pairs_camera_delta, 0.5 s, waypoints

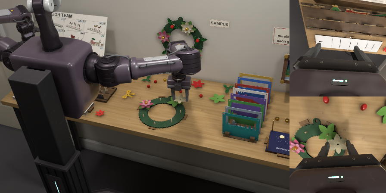R 177 8 1918, 11 79 60, 96 7 -26, 55. L -580 -189 2067, 11 79 60, 91 16 -38, 110. Base. Camera 1242, -11 -79 -60

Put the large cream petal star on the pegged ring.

R: position x=-27 y=-11 z=+35 rotation rx=+0.7 ry=+4.0 rz=+3.1 grip=-1 | L: position x=+0 y=+0 z=+0 rotation rx=+0.0 ry=+0.0 rz=+0.0 | base forward=+0 left=+0 turn_left=+0.0
